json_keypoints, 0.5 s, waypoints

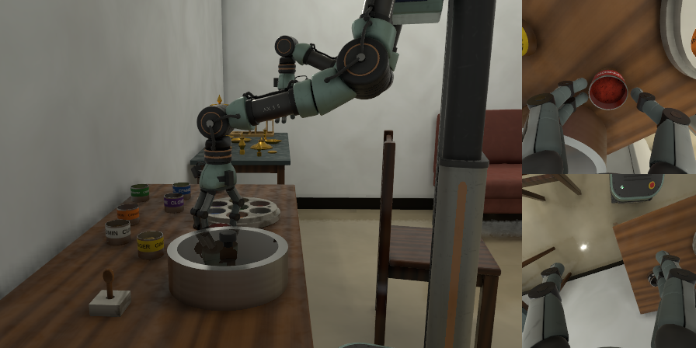R 433 -237 234, 0 0 -100, 0 100 0, 126, tips 0 -75 146, 12 74 147, -12 74 147. L 399 404 45, 0 0 -100, -42 -91 0, 62, tips 0 40 146, 12 -39 147, -12 -39 147. Base. Camera -14 1286 373, 33 -92 -21, -94 -33 -1
{"right": {"points": [433.1, -236.7, 353.8, 432.9, -310.0, 233.9, 432.9, -163.9, 233.7], "thumb": [0.0, -74.9, 145.6], "index": [11.5, 73.6, 146.7], "middle": [-11.5, 73.6, 146.7]}, "left": {"points": [398.5, 404.2, 165.2, 381.7, 366.5, 45.3, 416.1, 440.7, 45.1], "thumb": [0.0, 40.3, 145.7], "index": [11.5, -38.7, 146.9], "middle": [-11.5, -38.7, 146.9]}, "base": [0.0, 0.0, 0.000]}

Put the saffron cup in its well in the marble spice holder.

{"right": {"points": [433.1, -236.5, 353.8, 433.0, -309.7, 233.8, 433.0, -163.6, 233.7]}, "left": {"points": [398.5, 404.2, 165.3, 387.8, 379.6, 45.4, 410.2, 427.8, 45.3], "thumb": [0.0, 27.4, 144.9], "index": [11.5, -26.7, 146.0], "middle": [-11.5, -27.0, 146.1]}}
